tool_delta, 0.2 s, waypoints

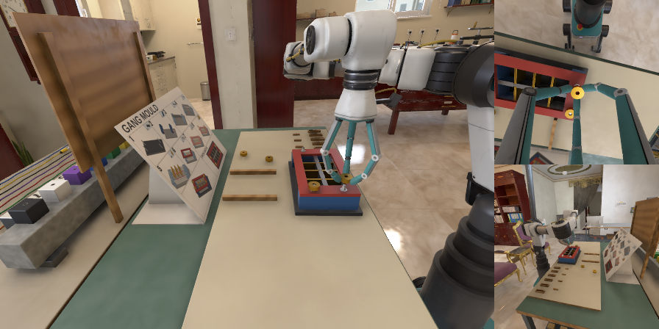R 210 309 487, 0 100 0, -37 0 -93, 21, tips 0 -16 198, 15 9 199, -14 8 199. Base. Camera 417, -3 47 88, 100 6 0

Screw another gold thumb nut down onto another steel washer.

R499500504500500500485t501516495i473485488m524488490 B500500500
